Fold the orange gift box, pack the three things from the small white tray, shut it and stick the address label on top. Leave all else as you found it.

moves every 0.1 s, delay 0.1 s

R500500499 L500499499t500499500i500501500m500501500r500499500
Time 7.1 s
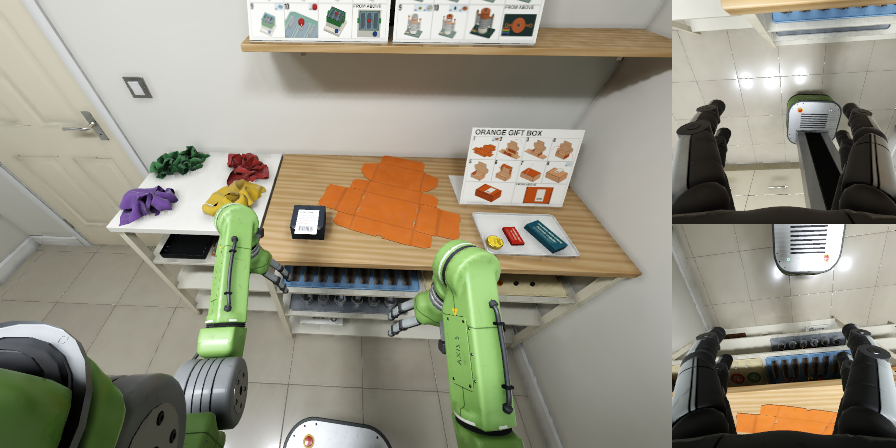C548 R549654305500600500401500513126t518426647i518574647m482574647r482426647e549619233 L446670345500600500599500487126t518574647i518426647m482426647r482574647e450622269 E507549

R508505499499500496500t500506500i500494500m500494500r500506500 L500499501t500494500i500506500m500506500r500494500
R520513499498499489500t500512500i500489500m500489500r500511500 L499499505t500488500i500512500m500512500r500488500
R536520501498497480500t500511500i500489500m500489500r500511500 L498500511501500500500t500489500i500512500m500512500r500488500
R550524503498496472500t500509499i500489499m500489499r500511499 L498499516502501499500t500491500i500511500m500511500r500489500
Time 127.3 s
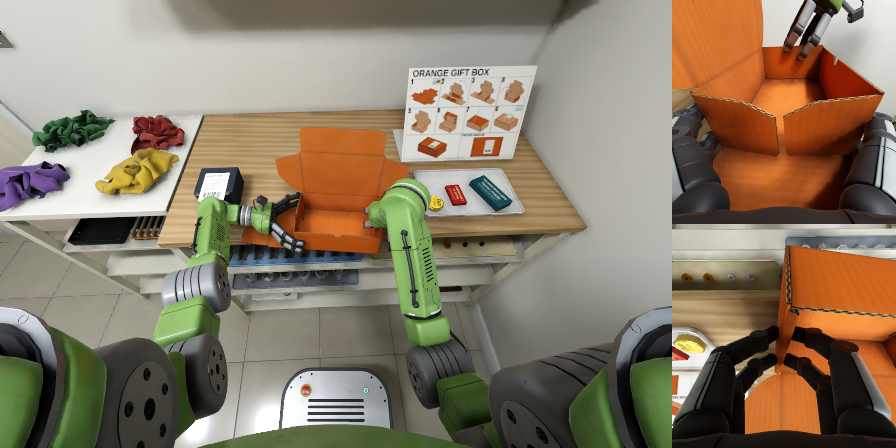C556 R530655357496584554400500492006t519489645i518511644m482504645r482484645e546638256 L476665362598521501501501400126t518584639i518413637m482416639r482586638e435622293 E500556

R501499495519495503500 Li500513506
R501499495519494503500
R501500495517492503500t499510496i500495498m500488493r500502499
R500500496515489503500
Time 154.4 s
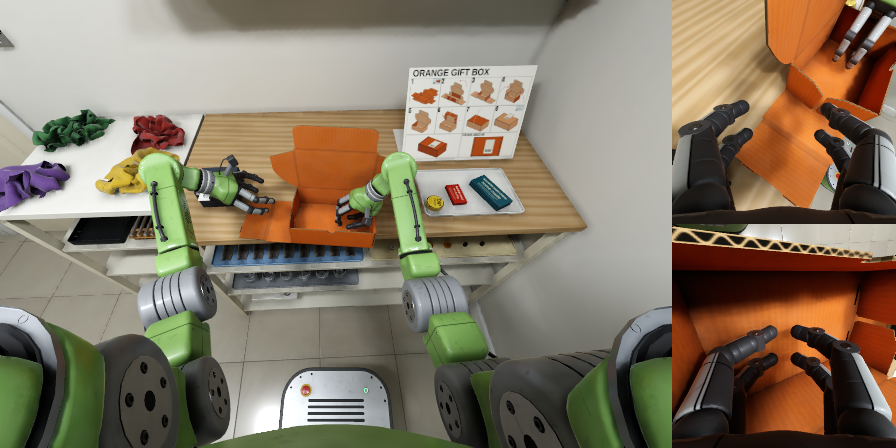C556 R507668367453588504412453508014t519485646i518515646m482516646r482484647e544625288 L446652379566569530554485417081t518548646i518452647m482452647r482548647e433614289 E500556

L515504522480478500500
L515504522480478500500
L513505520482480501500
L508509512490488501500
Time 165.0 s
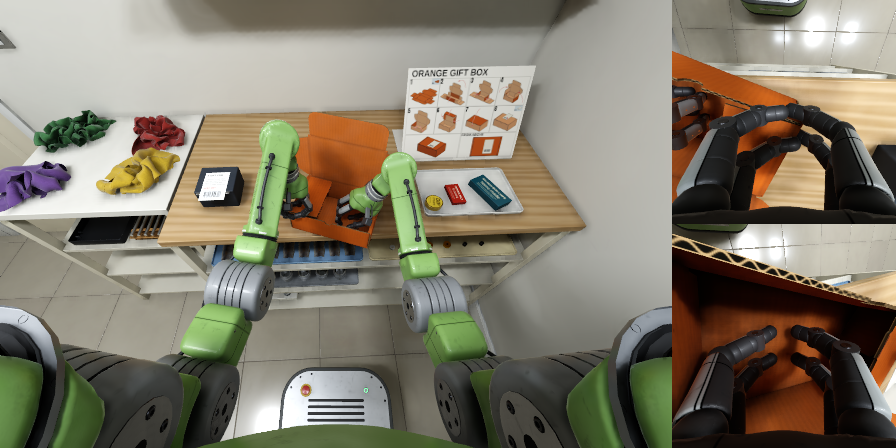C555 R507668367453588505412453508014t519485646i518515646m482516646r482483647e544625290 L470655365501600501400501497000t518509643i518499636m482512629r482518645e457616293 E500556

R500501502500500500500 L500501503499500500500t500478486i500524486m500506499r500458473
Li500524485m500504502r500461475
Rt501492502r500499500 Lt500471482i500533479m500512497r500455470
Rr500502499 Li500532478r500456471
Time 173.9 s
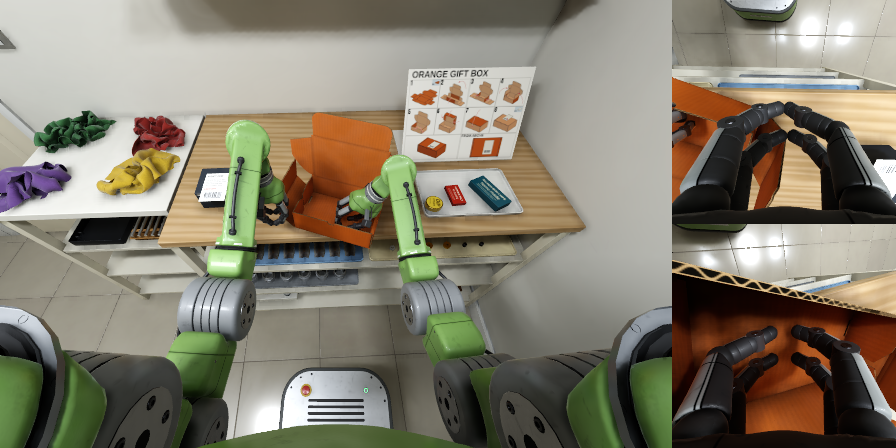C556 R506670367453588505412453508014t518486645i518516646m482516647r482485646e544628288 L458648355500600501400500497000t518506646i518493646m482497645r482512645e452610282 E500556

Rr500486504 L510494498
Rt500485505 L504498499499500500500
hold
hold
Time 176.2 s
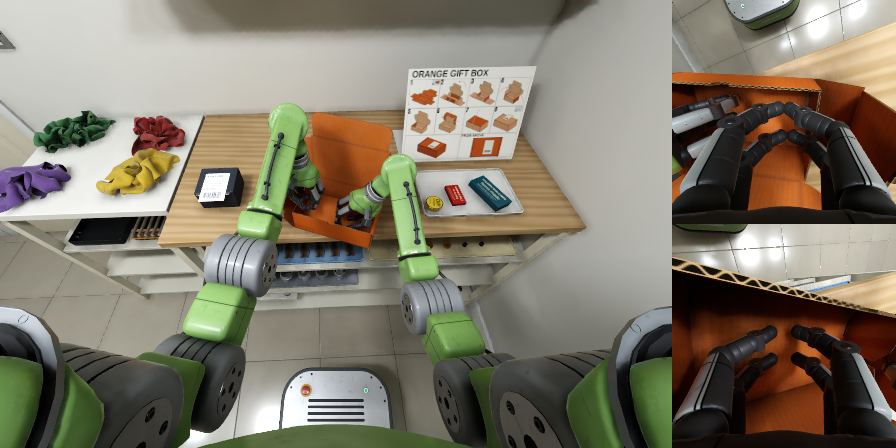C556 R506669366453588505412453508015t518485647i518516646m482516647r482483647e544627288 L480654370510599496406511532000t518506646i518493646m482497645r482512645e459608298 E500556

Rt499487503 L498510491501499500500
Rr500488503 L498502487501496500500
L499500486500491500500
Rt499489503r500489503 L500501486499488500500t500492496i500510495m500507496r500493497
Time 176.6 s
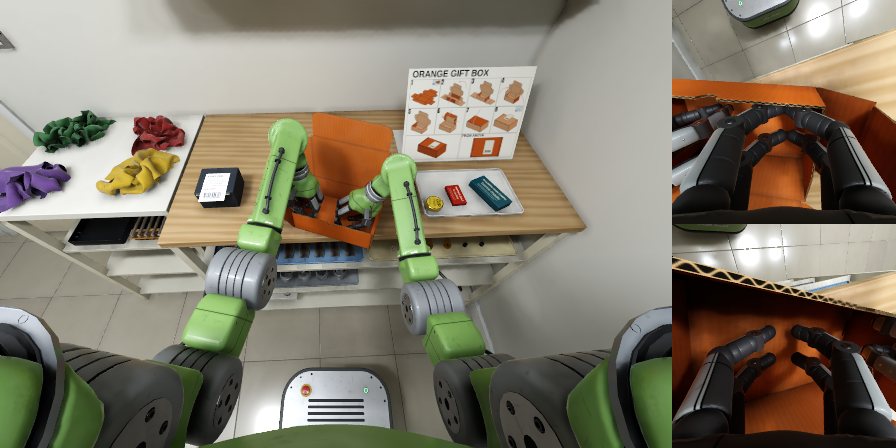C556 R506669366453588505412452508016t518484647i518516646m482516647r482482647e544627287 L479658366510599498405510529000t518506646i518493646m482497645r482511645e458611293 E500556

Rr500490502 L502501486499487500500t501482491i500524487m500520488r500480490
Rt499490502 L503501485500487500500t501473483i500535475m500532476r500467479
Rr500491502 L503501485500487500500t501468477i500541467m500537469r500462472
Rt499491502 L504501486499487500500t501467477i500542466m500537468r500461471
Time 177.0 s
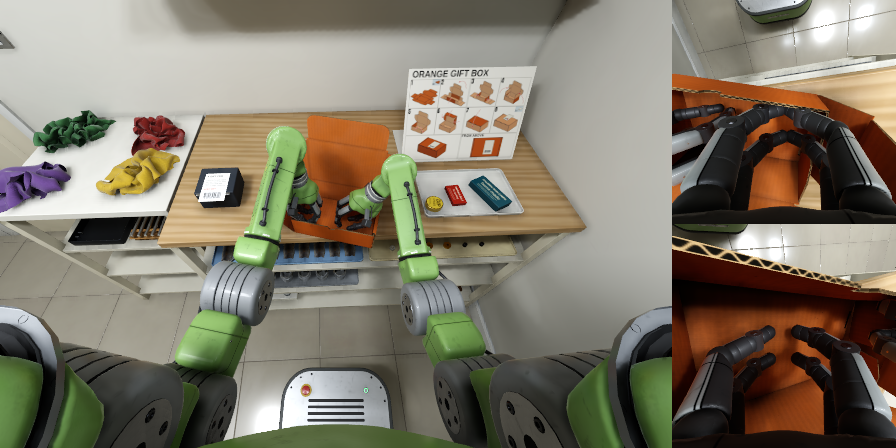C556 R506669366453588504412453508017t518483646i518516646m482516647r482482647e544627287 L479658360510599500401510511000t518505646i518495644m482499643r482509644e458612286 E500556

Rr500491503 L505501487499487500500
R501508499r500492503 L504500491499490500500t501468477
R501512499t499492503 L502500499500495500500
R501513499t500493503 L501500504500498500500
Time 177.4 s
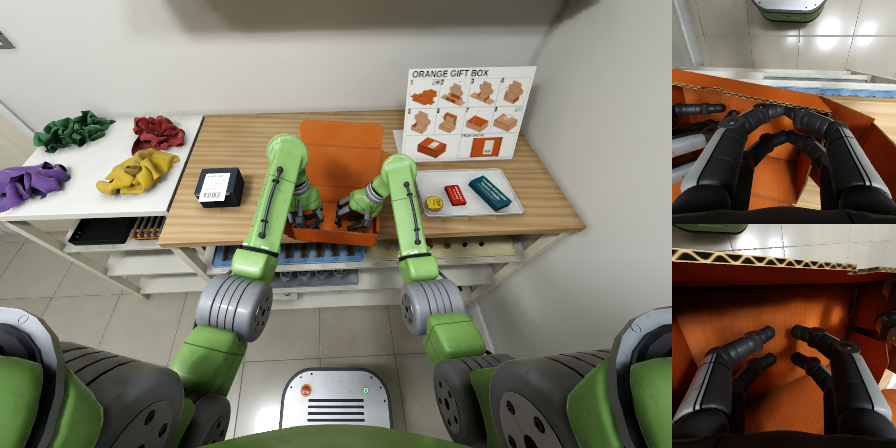C556 R506669366453588505412453508016t518483646i518516646m482516647r482483647e544628288 L480657357510599500401510496000t518504645i518496644m482500643r482509644e458612283 E500556

Rr500491502 L500500504
Rr500490503
hold
Lt500473482i500536474m500531476r500468478
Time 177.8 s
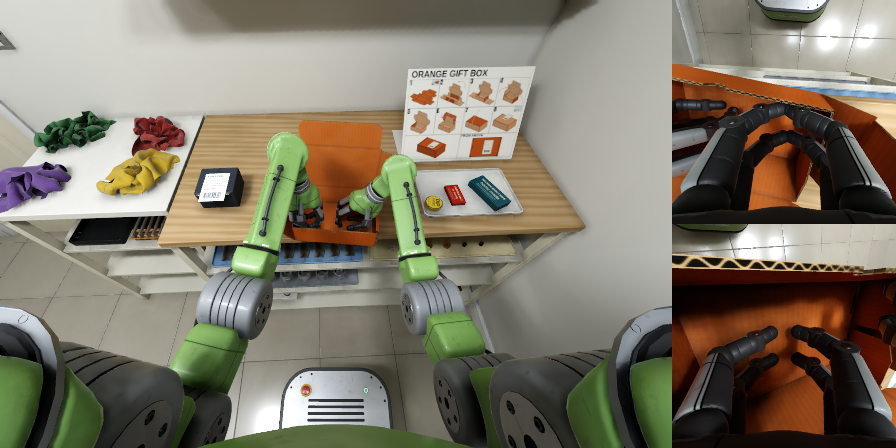C556 R507670366453588505412453508014t519486645i518516646m482516647r482485646e543628288 L480657358510599501401510495000t518504645i518495644m482500643r482509644e457612285 E500556

Lt500479486i500528481m500523483r500476485
Rt499489504r500488503 Lt500486491i500519488m500514490r500485491
Lt500493495i500510495m500505496r500494497
Lt500500499i500499500m500495501r500505501
Lt500501500i500498501m500494502r500506502
Rt499489505r500488504 Lt500505501i500494503m500491504r500508503
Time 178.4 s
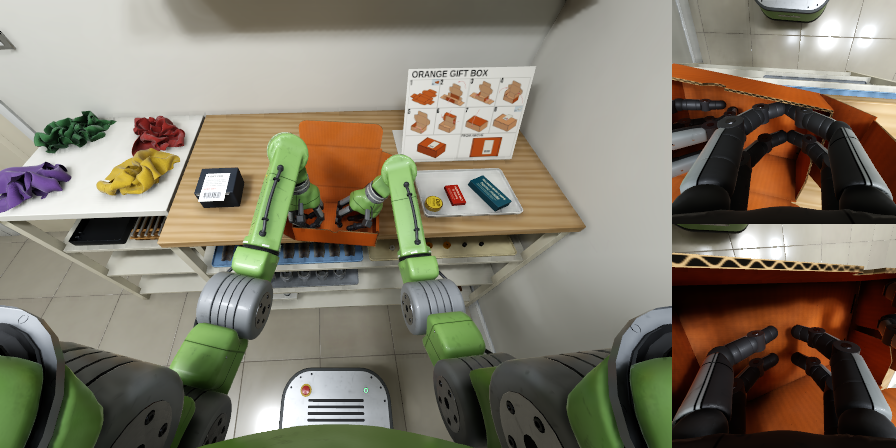C556 R507670366453588505412453508014t518486645i518516646m482516647r482485646e543628288 L480657358510599501401510495000t518507645i518493645m482495644r482514645e457612285 E500556

Rt499488505r500487504 Lt500502501i500497502m500495503r500503502
Li500499502m500498502
R499510498 Li500502500m500502500
R499508498r500487503 Lt500498500i500504500m500503500r500498500
R499506497 L499501498500502500500t500497500m500503500r500497500
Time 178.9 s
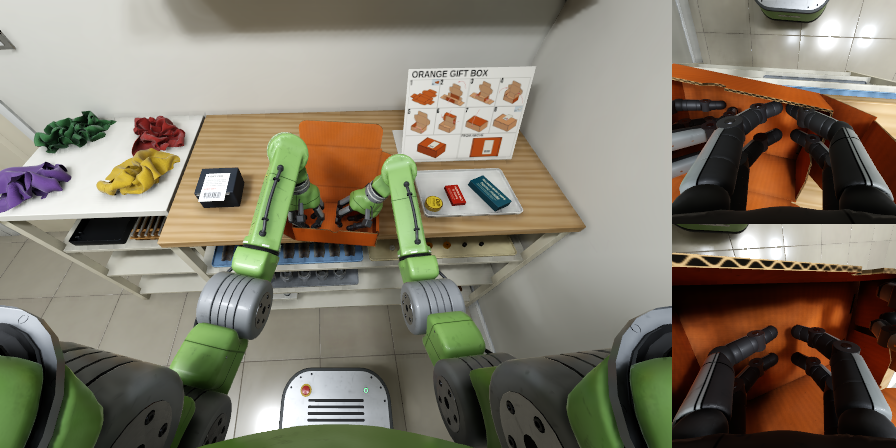C556 R507669366453588505412453508014t518485646i518516646m482516647r482484647e543627288 L480657358510599501401510495002t518509646i518491647m482492646r482516646e458612285 E500556

R499504497 L499501493500505500500m500503500
R499504497 L500501489t500497500r500497500
Rt500490502 L502501488500497500500i500502499r500497500
Rr500492502 L504501487500491500500i500503499r500496500
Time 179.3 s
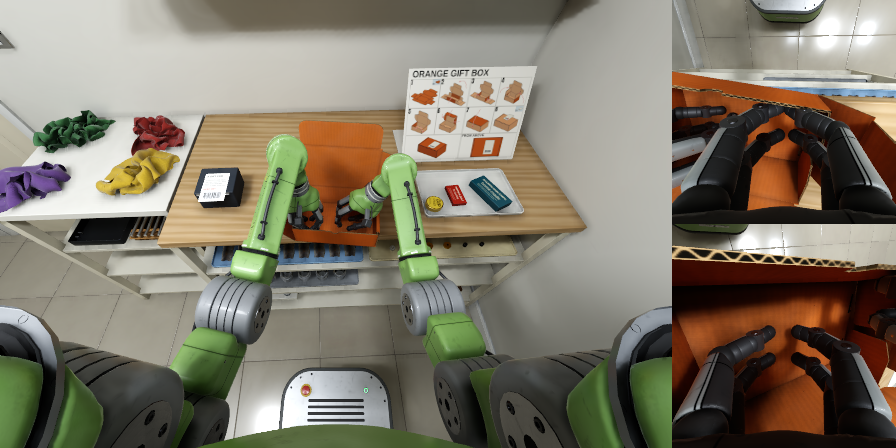C556 R506669365453588504412453508017t518483648i518516646m482516647r482481648e543627287 L480658354510599501401510497000t518506647i518493648m482495646r482512646e457613280 E500556

R501505498t499492502 L506501487500489500500
Rt499493502r500493502 L505501490499491500500m500501500r500496500
Rt499494502r500494502 Li500503499r500496500
R501508499r500495501 L502501501r500495500
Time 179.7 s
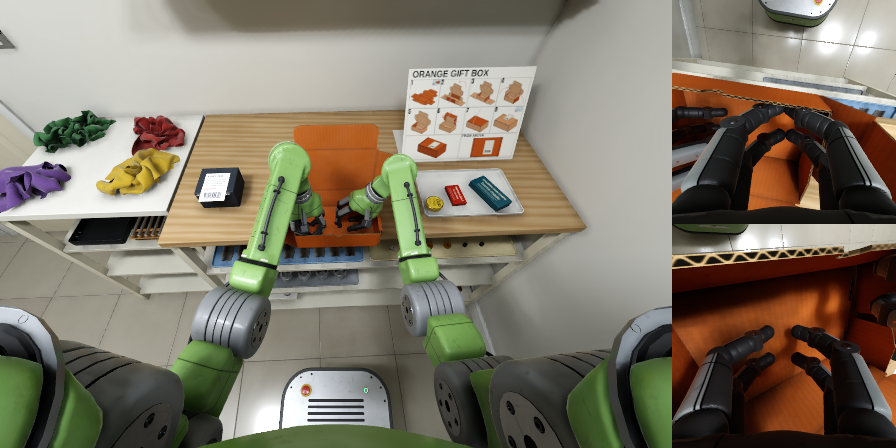C556 R506669365453588504412453508018t518482647i518516646m482516647r482481648e544628287 L482658351510600501402510486000t518507647i518493647m482495647r482509647e457613278 E500556

R501512498t500495501r500496501 L500499505r500499500
R500514497 L499498506t501485493i500522489m500520490r500481490
Rr500495502 L499499504t501473483i500538473m500536474r500465475
Lt500466474i500547459m500545460r500455462
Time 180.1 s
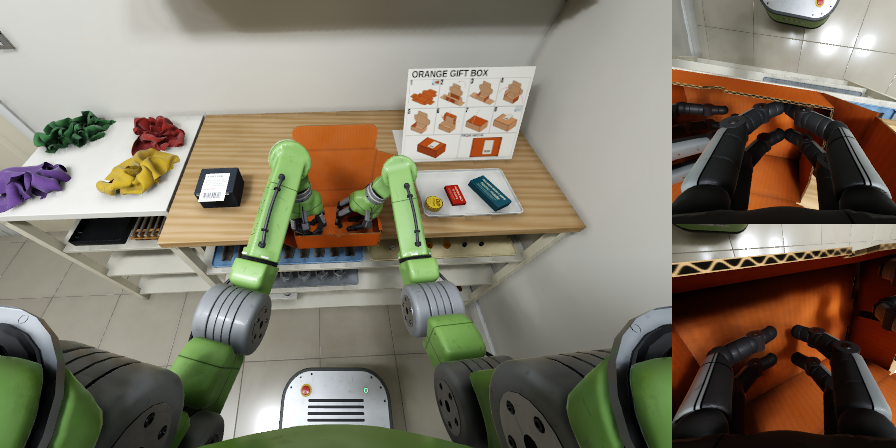C556 R506670365453588505412453508014t518486645i518516646m482516647r482484646e543628287 L481657353510600501402510485000t518505647i518494647m482496646r482507646e457612280 E500556

Lt500472480i500540468m500538469r500462471
Rt500491504 Lt500479486i500533477m500530479r500470480
L498488503501500498500t500484489i500528481m500525482r500475483
Rt500490504 L496467508501501495500t500501496i500508492m500505493r500494493
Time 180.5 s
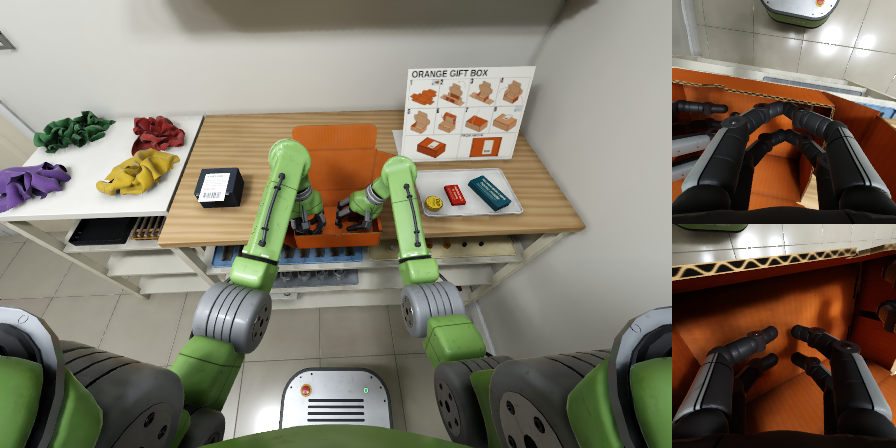C556 R507670365453588505412453508013t518487645i518516646m482516647r482485646e543628287 L481656353511599501402511485000t518504645i518495646m482497645r482507646e457612280 E500556

L491452510501503491500t500520500i500483500m500481500r500516500
Rr500492503 L486447509502505485500t500526501i500473502m500472502r500525502e487477511
Rt500489505r500491504e500505497 L475452508502504480500t500510502i500487503m500487503r500511503e479484509
L462461508502500476500t500504501i500492501m500492502r500507502e471491506
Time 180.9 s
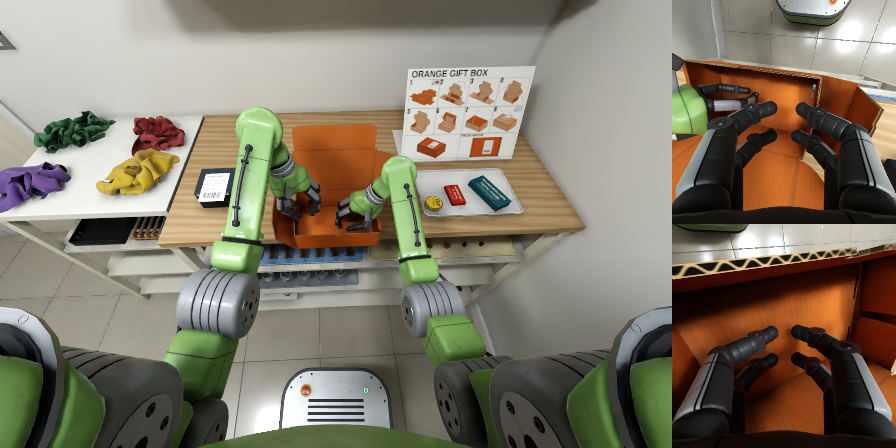C556 R506670365453588505412453508013t518486645i518516646m482516647r482485646e543628287 L476635357530595503405531491033t518526646i518477647m482477646r482524646e451603284 E500556

L453471508502497474500t500503500i500495500m500495500r500505500
Rt500488504 L450477507503496474500t500511500i500488500m500488500r500511500
L448489504504494475500t500515500i500484500m500484500r500515500
Rr500491503 L447507501504493476500t500514500i500485500m500485500r500515500
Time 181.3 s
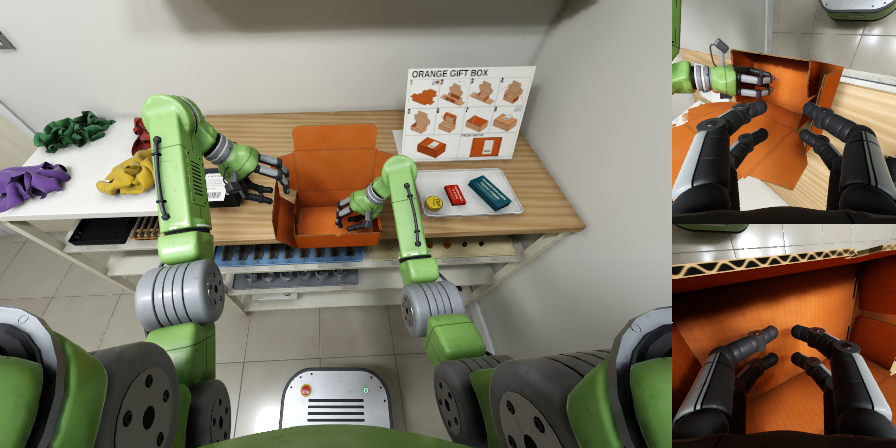C556 R507669365453588505412453508014t518486646i518516646m482516647r482485647e544628287 L457624360563577510424563488049t518533646i518468647m482468646r482532646e438600284 E500556

L447520499504493477500r500510500
Rt500488504r500491503 L448525499505494478500
L460533499505495480500
L481546499504497483500
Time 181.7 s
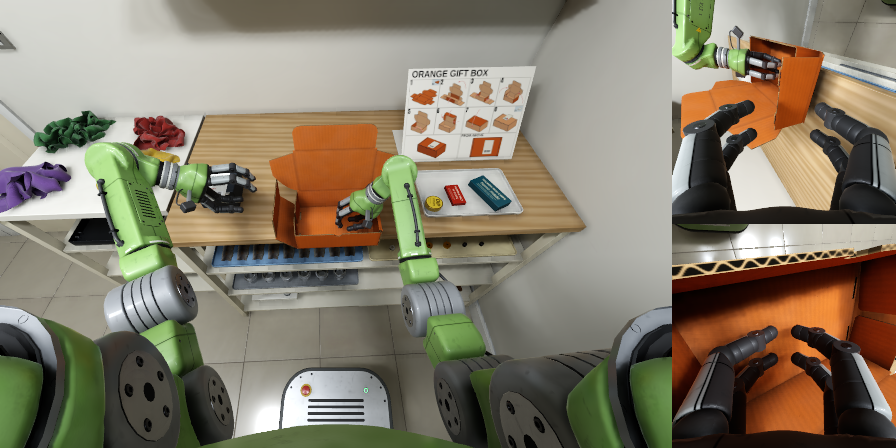C556 R507669366454588505412453508014t518486646i518516646m482516647r482484647e544628287 L436636360584549521452587488068t518542646i518458647m482459646r482541646e426607283 E500556

Rt500488504r500491503 L496556500503499485500t500499500i500500499m500501500r500499500
L501559500503500486500
L503548500503500489500t500497501i500504500m500504500r500496500
L505531500502502492500t500499500i500501500m500501500r500499500
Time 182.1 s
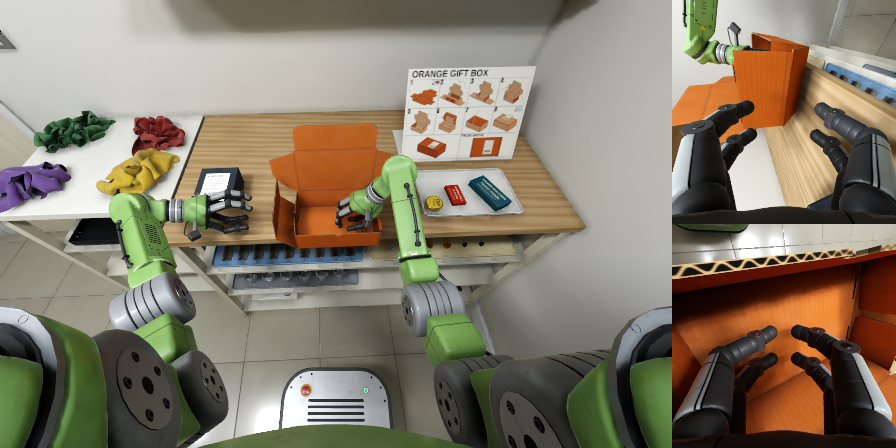C556 R507669365454588505412453508014t518486646i518516646m482516647r482484647e544628287 L436655360592532522469595492066t518541646i518459646m482460646r482540646e421617285 E500556

Rt500487503 L510514501502503494500t500506500i500494500m500494500r500506500
Rr500491502 L517504503502502495500i500493500
L522501503501502495500
R499512497 L524499503501502495500
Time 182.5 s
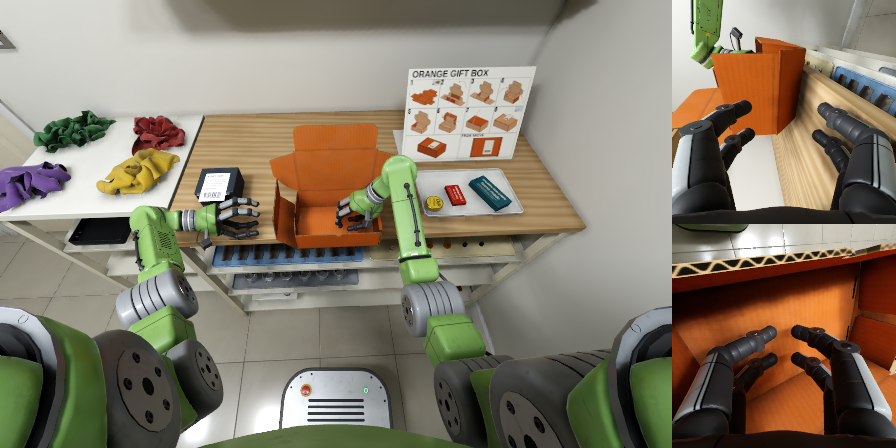C556 R507669366453588505412453508015t519485645i518516646m482516647r482484646e544628287 L444658361596522519478597496076t518546646i518454646m482454646r482546647e422619287 E500556

L524499503501501494500
L523499502501501494500
L522498503501502494500t500503500i500497500m500497500r500503500
Rt500488505 L522496503501502494500
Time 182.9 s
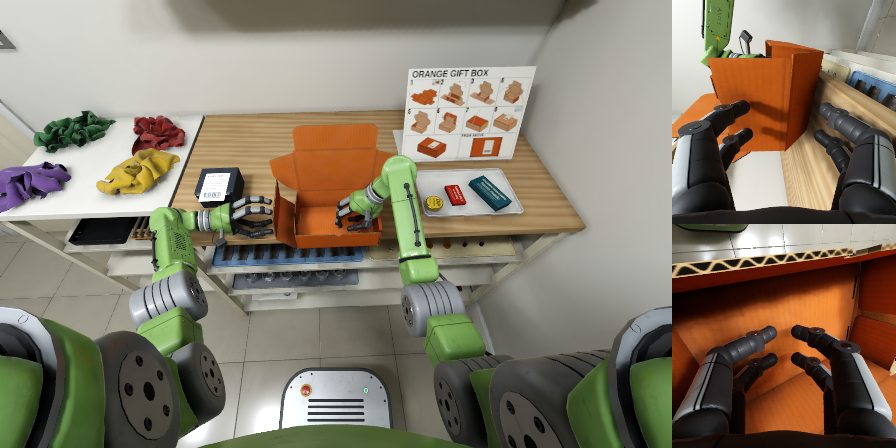C556 R507669366453588505412453508015t519485645i518516646m482516647r482484646e544628287 L452657362597515517485599497078t518547646i518453646m482454646r482546647e426621288 E500556

L522494504501503496500t500499500i500501500m500501500r500499500
Rr500491503 L521493504500503500500t500487500i500516499m500516499r500484499
L520490505499504505500t500473497i500536494m500536494r500464494
L520488505498504511500t500461490i500552482m500552482r500448482
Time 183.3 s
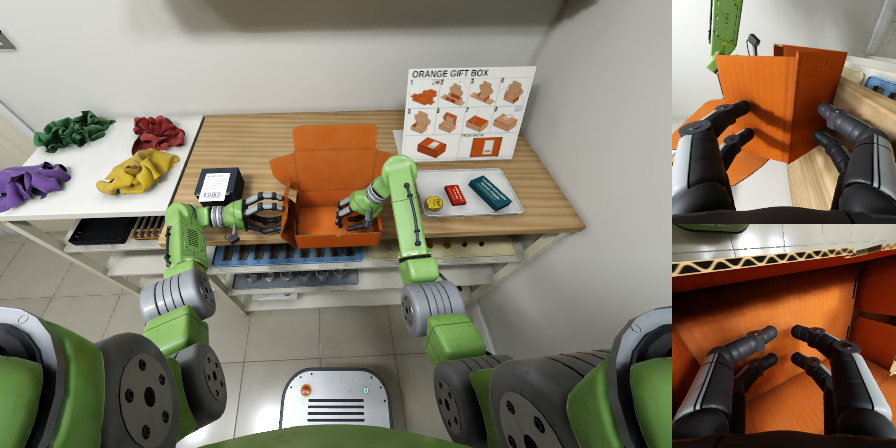C556 R507669366453588505412453507014t519485646i518516646m482516647r482484646e544628287 L461654363598515513486599498055t518536646i518466646m482466645r482534646e430620289 E500556

Rt499488504 L516489505498504515500t500468490i500541484m500541484r500459484
L511492503499504516500t500512503i500482505m500481505r500520505
L507495502499504516500t500527508r500530510
Rr500491503 L506497501499504516500
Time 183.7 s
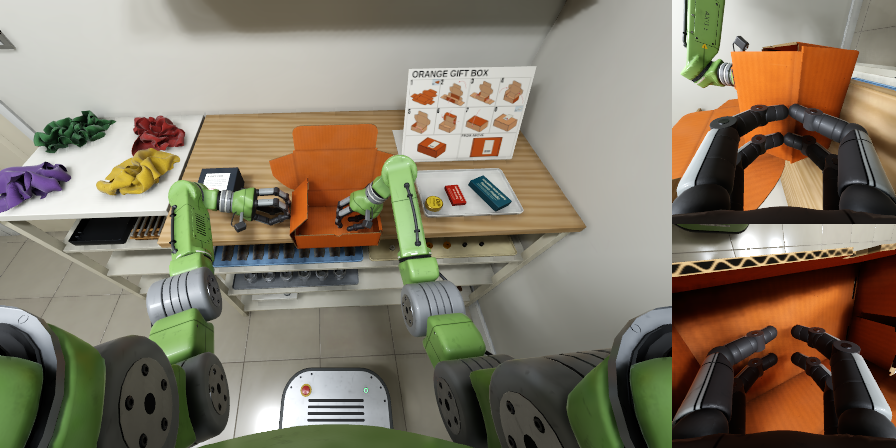C556 R507669366453588505412453507014t518485646i518516646m482516647r482484646e544628288 L466651364593537507464593497031t518526645i518479644m482478644r482523644e433617289 E500556

L505498501499503513500t500511501m500487502r500514502
Lt500499500r500506501
Lt500497499i500497500r500502500
Lt500498499r500499500
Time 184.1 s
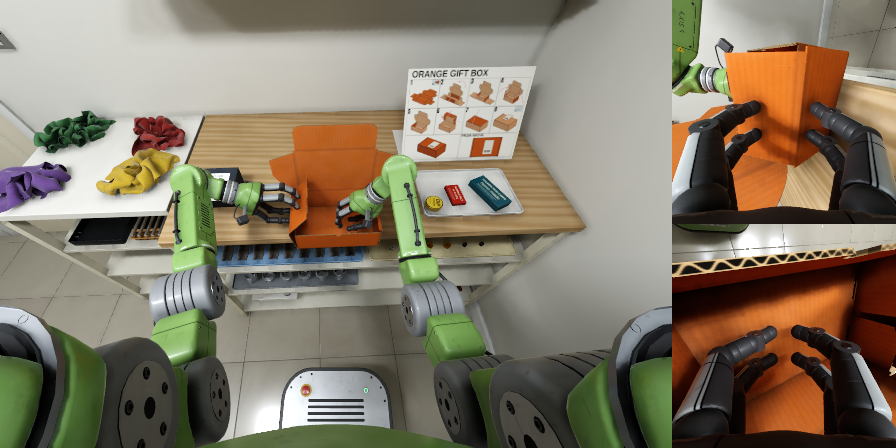C556 R507669366453588505412453507014t518485646i518516646m482516647r482484646e543628287 L467651364588547504453588498054t518535647i518466646m482465646r482536647e435616289 E500556

Lr500499500
Rr500491504 Lt500501500r500499500
hold
L501500500
Rt499487505
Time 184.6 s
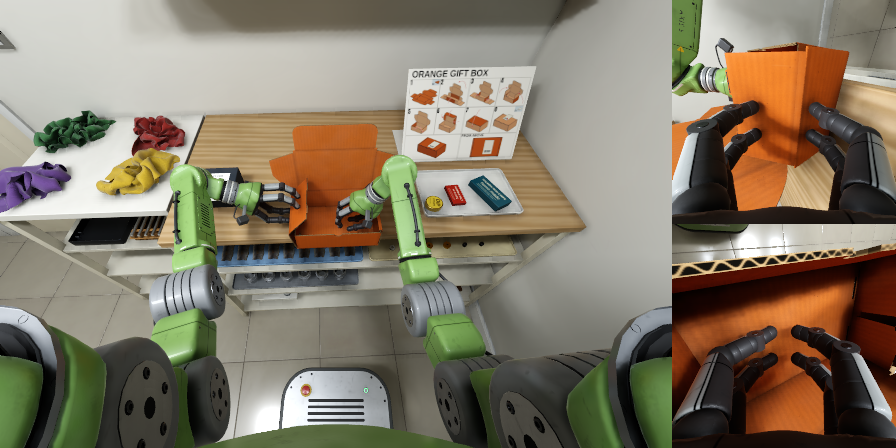C556 R507669366453588505412453508014t518485646i518516646m482516647r482484647e544628287 L467651364588547504453588498055t518535646i518464646m482465646r482535647e435616289 E500556

Rr500491503 L501500500i500501500
hold
hold
L506502500499501504500i500499500m500499500r500501500
L510503500499501508500i500500501r500500499
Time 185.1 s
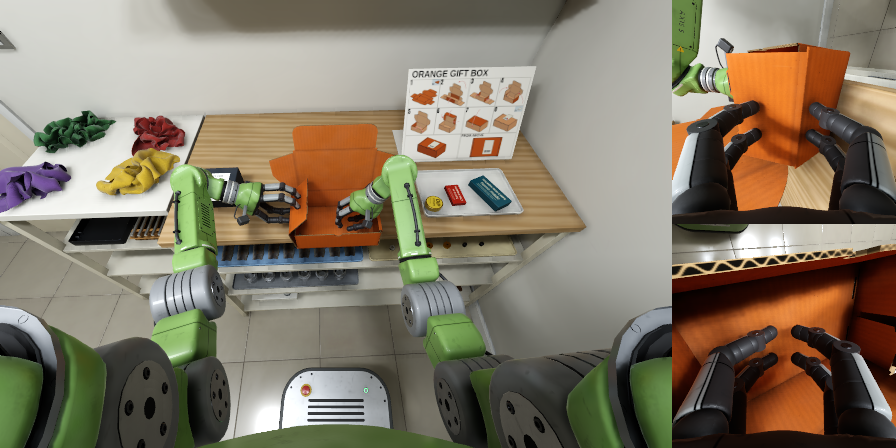C556 R507669366453588505412453508014t518486646i518516646m482516647r482484647e544628287 L468651364588547504453588498055t518535646i518465646m482465646r482535647e436616289 E500556

Rt500487504 L510503500500500511500r500499500
L507502500500500513500r500499500
Rr500491502 L505502500499500514500
L504502501499500514500i500501499
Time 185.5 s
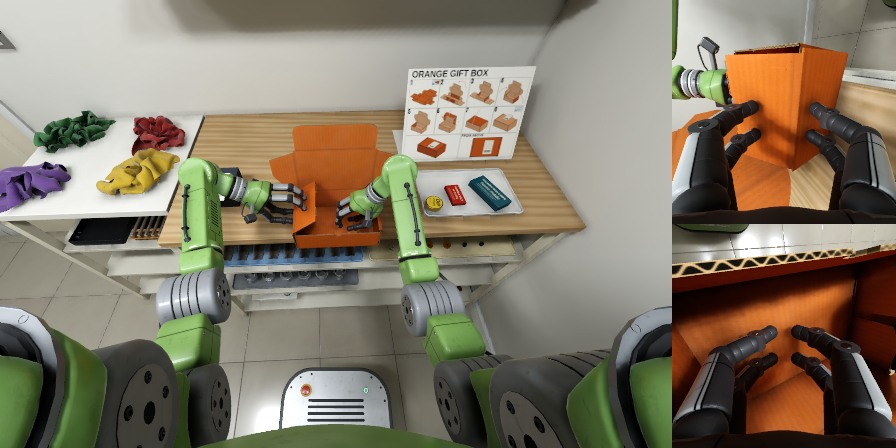C556 R507669366453588505412453508014t518486646i518516646m482516647r482484647e544628288 L471652364579562503439579498055t518535646i518464647m482464646r482535646e439615288 E500556

Rt499487503 L505502501499500514500
L505502500499500514500t500498500i500503499m500503500r500498500
L504503500500500515500t500493499i500511498m500510498r500490498
L504504500500500516500t500483496i500525494m500525494r500475494
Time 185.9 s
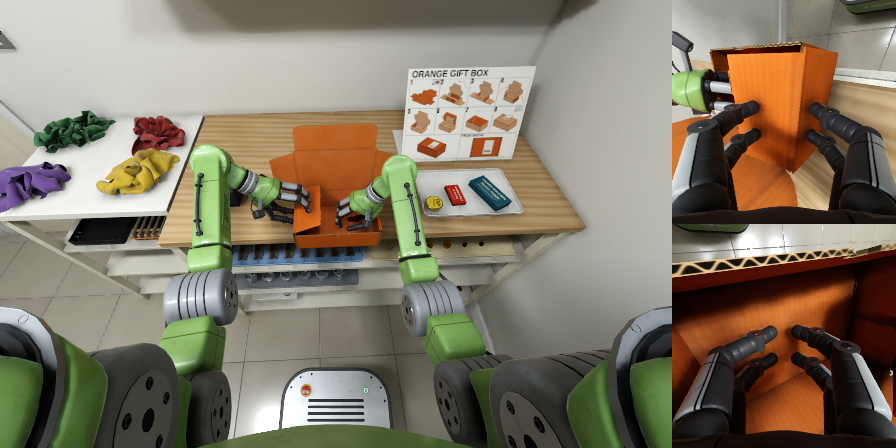C556 R507669366453588505412453508014t518485646i518516646m482516647r482484646e544628287 L473654364562578503422562497051t518533646i518467646m482466646r482533646e443614287 E500556

Rr500490503 L504504500499500516500t500482496i500527493m500526493r500474493
L505505501499500516500t500492499i500512498m500511498r500487497
L506505501499500515500i500498502m500498502r500492499
L507506500499500515500t500500501i500491504m500491504r500497500
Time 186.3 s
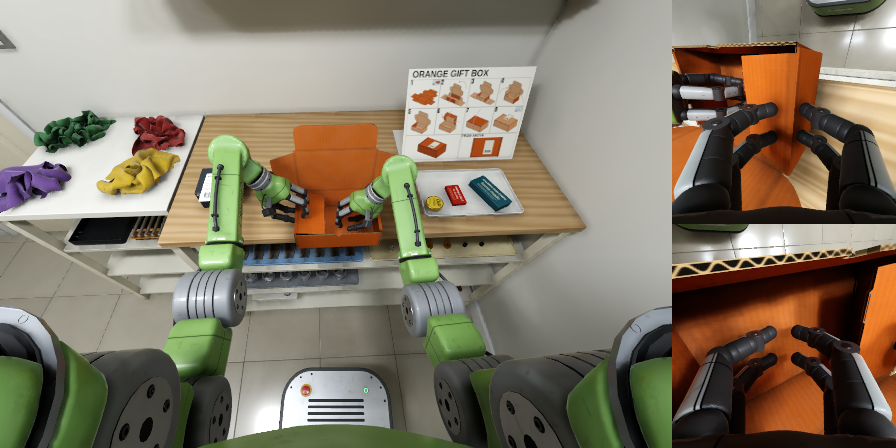C556 R507669366454588505412453508015t518484646i518516646m482516647r482483647e544628287 L473656364545589502411545496021t518523644i518486642m482486642r482522644e449613288 E500556

Rr500492503 L507508500499501516500m500493503
Rt500488504 L506509500499501516500i500497501m500498501r500498500
L505511500499500515500i500503499m500503499r500499500
L503511500499500514500t500497500i500506499m500505500r500495500
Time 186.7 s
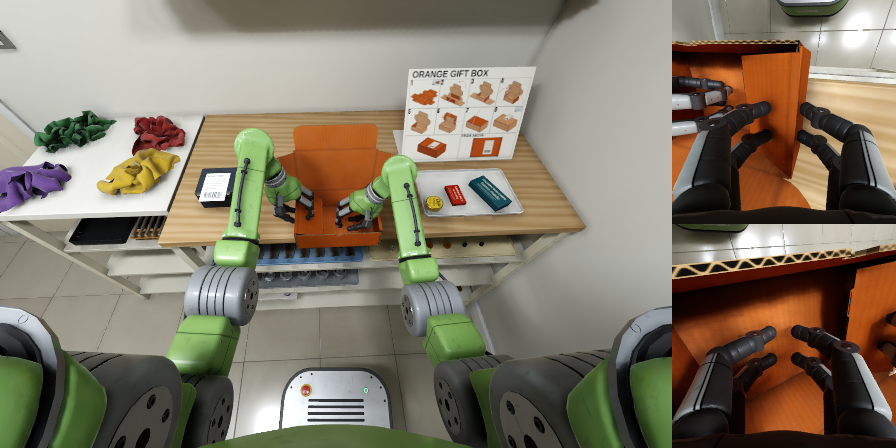C556 R507669366453588505412453508015t518485646i518516646m482516647r482483647e544628288 L473658365521598501402521496030t518524645i518478645m482479645r482524645e453612289 E500556

Rt500488505r500492503 L502510500499500512500t500496500r500494500
L501508500499500510500i500503500r500493499
L501506500499500509500t500496499r500493498
L501506500499500508500t500496498i500502500m500503499r500492498
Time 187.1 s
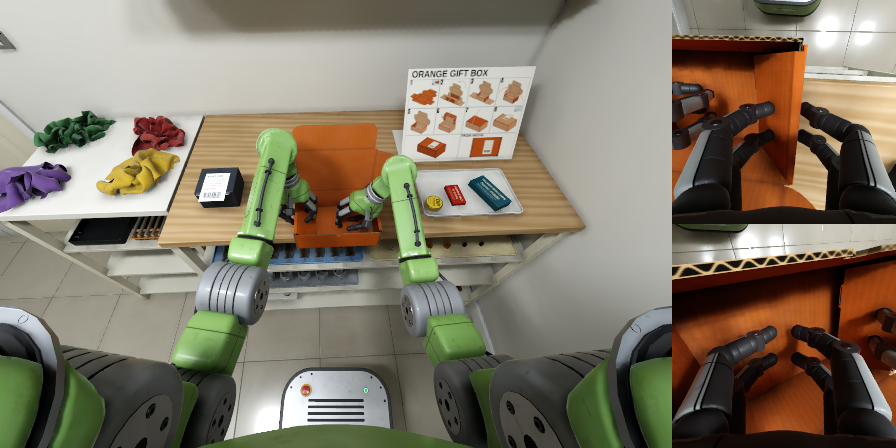C556 R507669366453588505412453507014t518485646i518516646m482516647r482484647e543628288 L473660365506600501400506496025t518523646i518482644m482482645r482522645e457612290 E500556

L500505499499500505500t500495499i500504500m500504499r500491498
L500504499t500495498i500505499m500506498r500491497
L499504500t500495498i500506498m500507498r500490497
Rr500491502 Lt500494498i500507498m500507498r500489497
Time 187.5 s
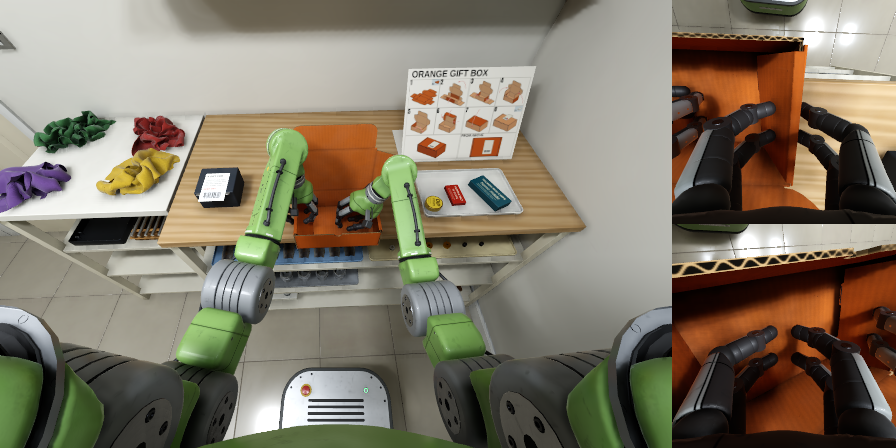C556 R507669366453588505412453507014t518486646i518516646m482516647r482484647e543628288 L472660364500600500400500495021t518520645i518484644m482483644r482520644e458612290 E500556

Rt500487504 L499503500i500508498m500508498r500489497
L499502500t500494499i500508498m500509497r500489497
L498502499500501500500t500494498i500509496m500510496r500488496
Lt500494498i500509496m500510496r500488496
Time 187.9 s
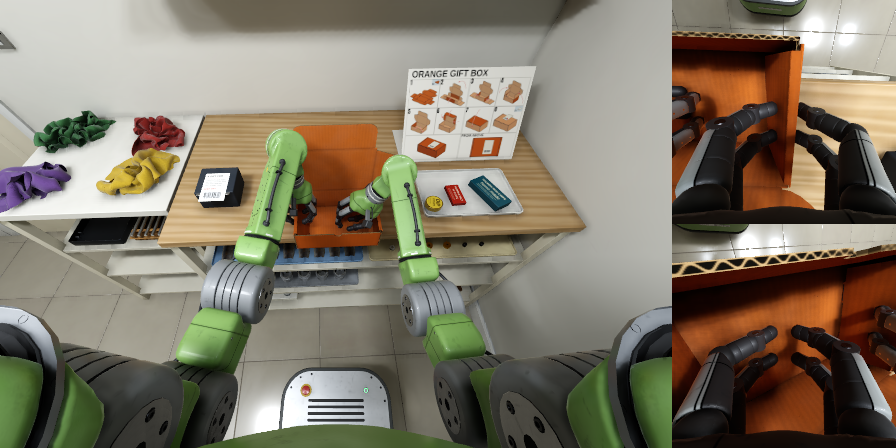C556 R507669366453588505412453507014t518486646i518516646m482516647r482484647e543628288 L472661364500600500400500495015t518517644i518486644m482486644r482516644e458612290 E500556

L498503500i500510495m500511495r500487495
L498503500499500501500t500494498i500512495m500512495r500486495
L497502500t500493497i500513494m500513494r500485494
L497503500t500492497i500514494m500514494r500485494
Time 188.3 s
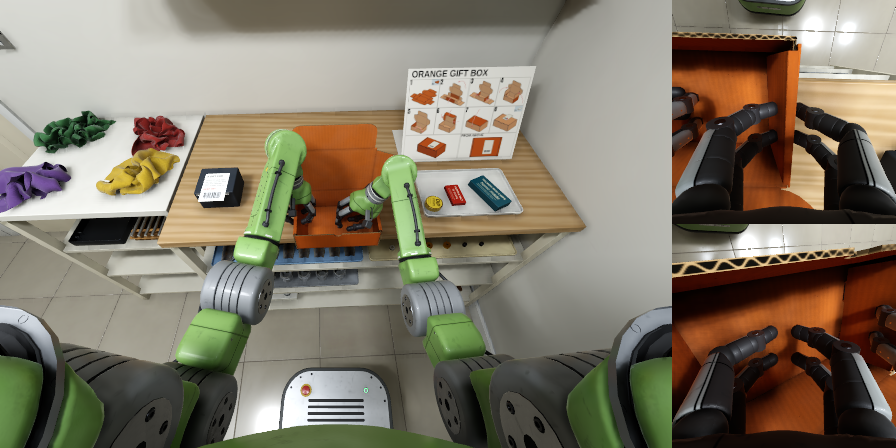C556 R506669366453588505412453507014t518486646i518516646m482516647r482485646e543628288 L471661364498600500400498496014t518516644i518486644m482486644r482515643e457612290 E500556

Rt499486504 Li500515493m500516493r500484493
L497502499500500499500t500491497i500517493m500517493r500483493
Rr500490503 L496502499500500493500t500491496i500518492m500518491r500482492
L496501500500500485500t500490496i500519492m500519491r500481492
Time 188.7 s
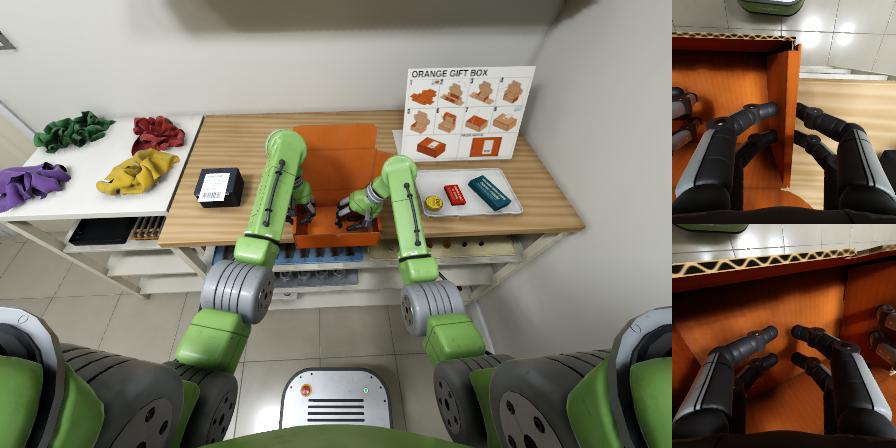C556 R506669366453588505412453507014t518486646i518516646m482516647r482485646e543628287 L471661364500600500400500496012t518515643i518487643m482487643r482515643e456612290 E500556

L495500500500500481500t500489495i500520491m500520490r500480491
Rt500485504 L495499500501500482500i500521489m500522489r500479490
L496499500501500488500t500489495i500523487m500524487
L498499500500500496500i500525486m500526486r500479491
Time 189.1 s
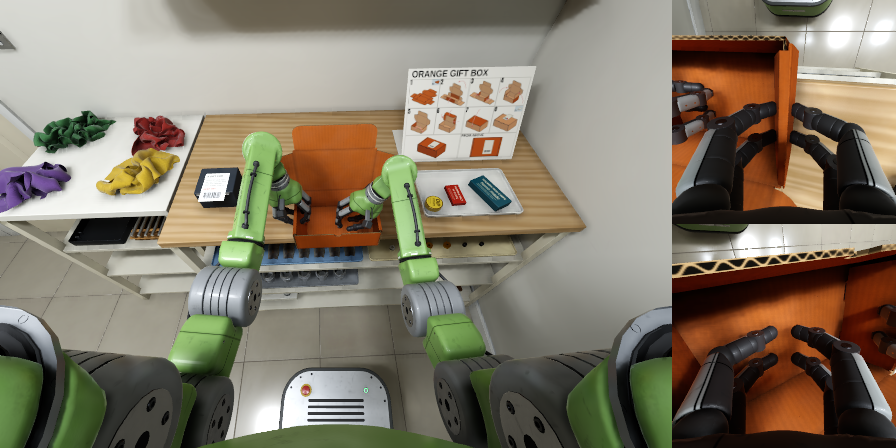C556 R507669365453588505412453508014t518486646i518516646m482516647r482484646e544628287 L470661364523597501403524496011t518513642i518486645m482486644r482512642e451613288 E500556

Rr500490503 L500499500499500506500t500489495i500527485m500527484r500479490
L501500500499501513500i500528484m500528483r500478489
L502500500499501517500t500488494i500529483m500529482r500477488
L501500500499500517500t500487494m500530483r500475488
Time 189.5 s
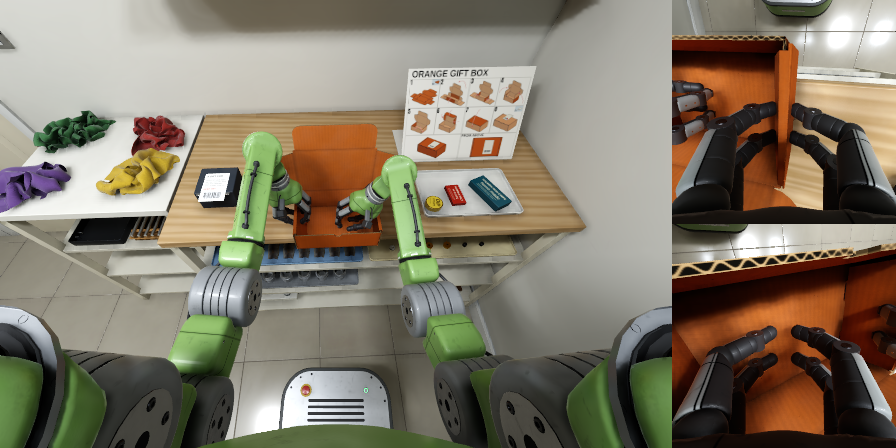C556 R506669365453588505412453508015t518485646i518516646m482516647r482484646e543628287 L471661364509600500401509496011t518514643i518487644m482487643r482513642e455612289 E500556

L500501500500500510500t500485493i500529483m500529483r500473486
L499501500500500504500t500484492i500529483m500529483r500472484
Lt500482491i500529483m500530482r500470482
Lt500481490i500530482m500531481r500469481
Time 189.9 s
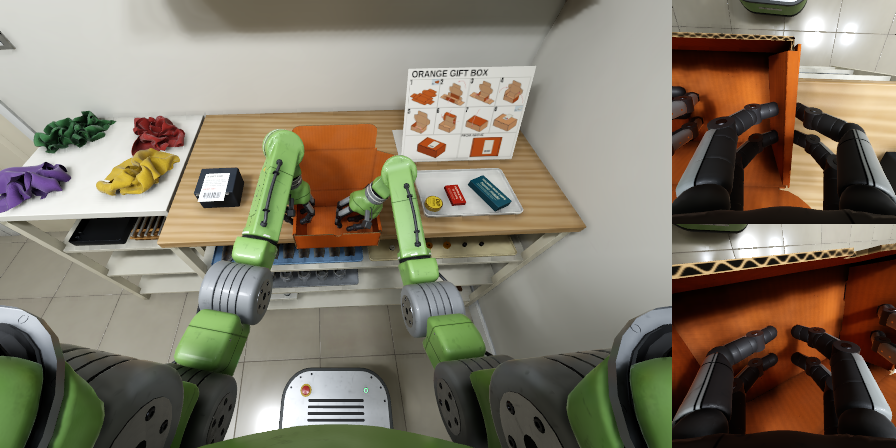C556 R506669365453588505412453508015t518485646i518516646m482516647r482484646e543628287 L471661364500600500400500496011t518515643i518488643m482488643r482514643e457612290 E500556

L498501500500500499500i500531481r500468480
L497500500500500494500t500480489i500532480m500532479r500467479
L496500500500500488500t500479489i500533479m500533479r500466479
Rt499486505 L495500500501501485500i500533478m500534477r500466478
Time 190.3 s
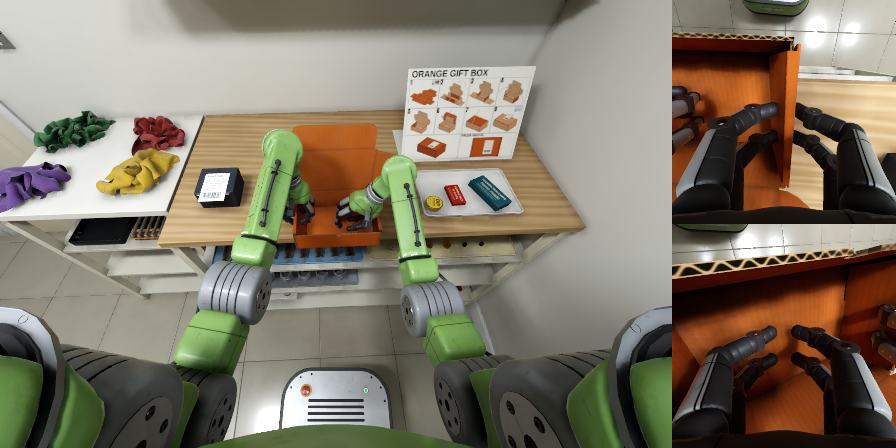C556 R506669365453588505412453508015t518485646i518516646m482516647r482484646e543628287 L471661364506600500400506495010t518514643i518488643m482488643r482513643e455612289 E500556

L496499500501500484500t500479489i500534478m500534477r500466478
L497499500501500483500i500531480m500531479
L497498500501500484500i500529481
Li500530480
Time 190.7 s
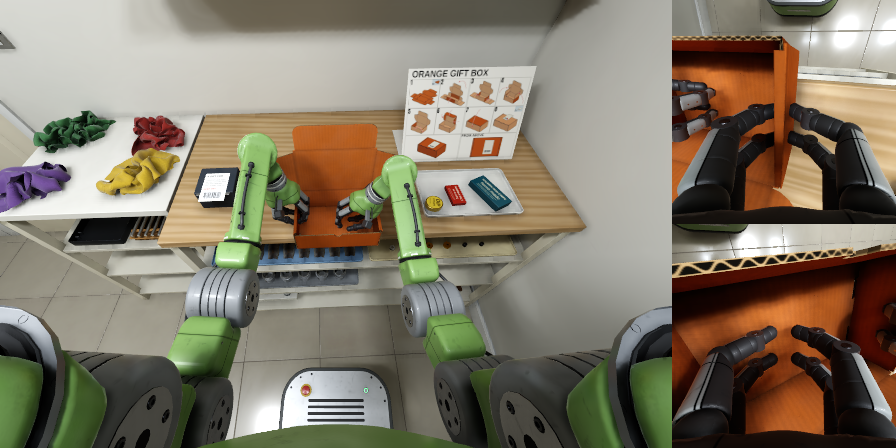C556 R507669365453588505412453508014t518485646i518516646m482516647r482484646e544628287 L470661364531595501405531496003t518510642i518491643m482491642r482511641e450614287 E500556

L499499500500500496500i500531478m500532477
Lt500483491
L500499500500501499500
L501499500500501505500
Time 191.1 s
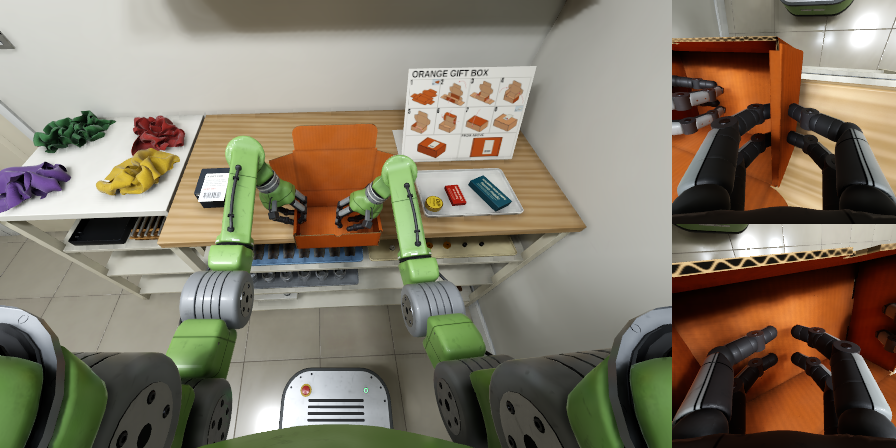C556 R507669365453588505412453508014t518485646i518516646m482516647r482484646e543628287 L470661364533594502406533496003t518510642i518491643m482490643r482511641e449614287 E500556

L502499500499500511500e509500504
Re500498497 L502499500499500514500
L502499500499500515500
L502500500499500515500
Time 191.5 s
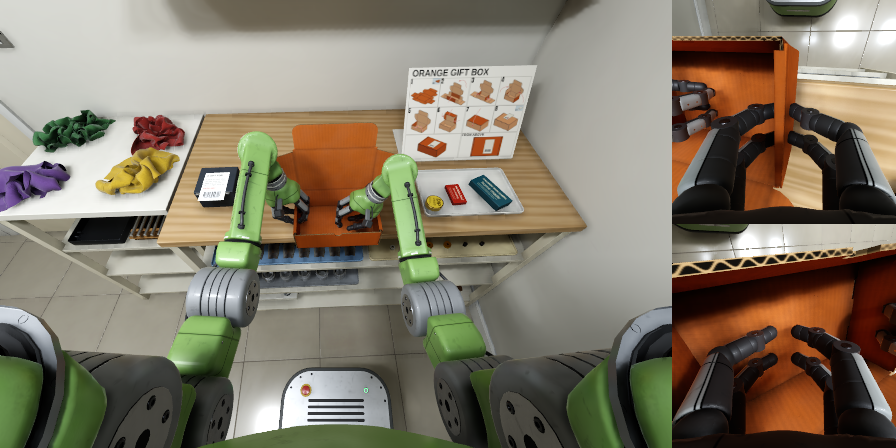C556 R507668365453588505412453508015t518485646i518516646m482516647r482484647e543627287 L470660364517599501401517496003t518511642i518492642m482492642r482511641e454612289 E500556

L502500500500500514500
Rt500486504 L501500500500501509500t501481489i500529480m500530479
hold
Rr500490504 L500500500500500501500i500528482m500529481r500467478
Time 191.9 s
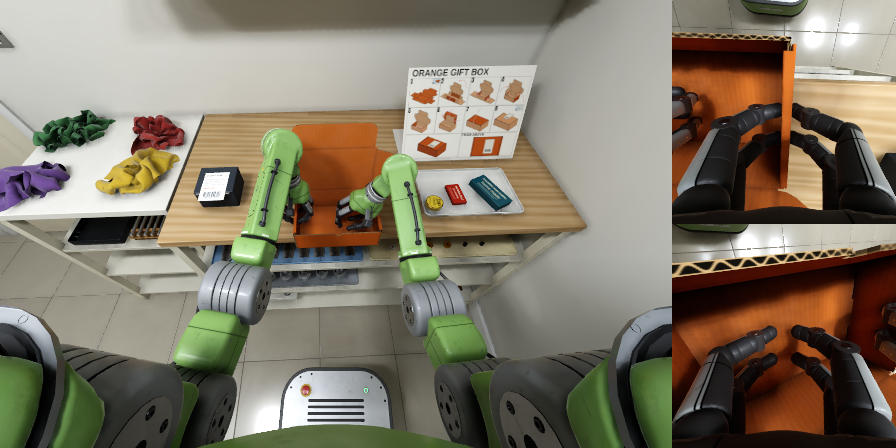C556 R506668365453588505412453508015t518485646i518516646m482516647r482484647e543627287 L470660364500600500400500496003t518511643i518493641m482493641r482511642e457612290 E500556

hold
hold
R499506497
R499501499r500490503 L500500502
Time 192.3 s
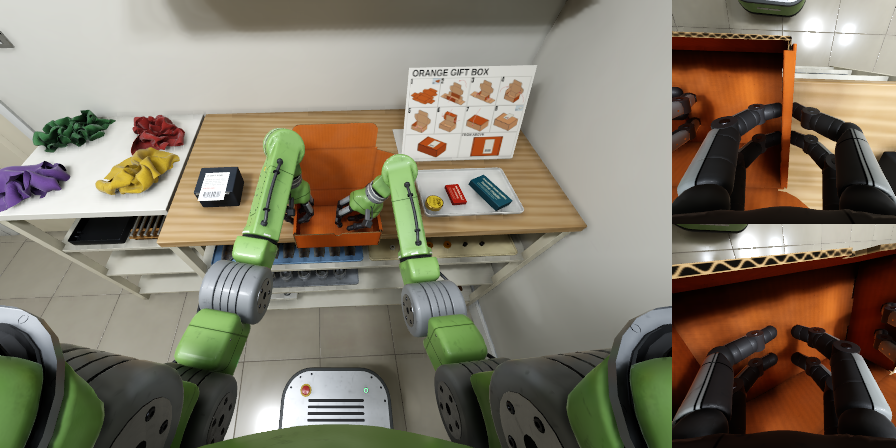C556 R507668365453588505412453508015t518485646i518516646m482516647r482484647e543627287 L471660364500600500400500496003t519511642i518493641m482492641r482511642e457612290 E500556

R499501507 L499500510
R500502517t500490503r500493502 L499500519
R500503523t500492502r500495501 L498500524
R501503525t500494502r500497501 L498500525
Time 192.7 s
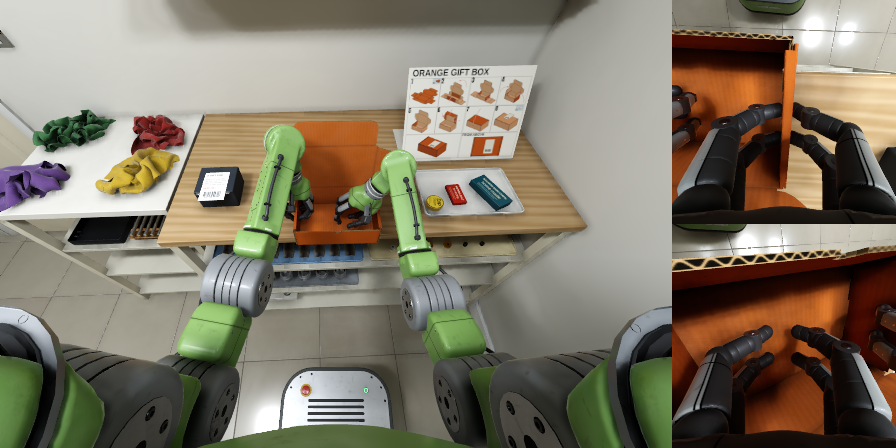C556 R506667370453588504412453508020t519480648i518516646m482516647r482479649e543623293 L471660369500600500400500496003t519512643i518493641m482492641r482511642e458609296 E500556

R500504524t499495501r500498500 L498500525
R500504524t499496501r500499500 L499500524
R500503523t499497501r500500499 L499500523t500480488i500526484m500529482
R500503523r500500499 L499500524
